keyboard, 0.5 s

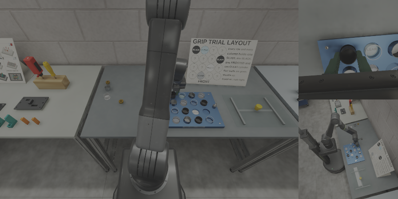R 150 622 596, 0 99 12, 100 0 0, 38. Base. Head 0 49. Camera 670, 0 75 66, 100 0 0

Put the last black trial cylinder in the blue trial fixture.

> f11 w1 x4
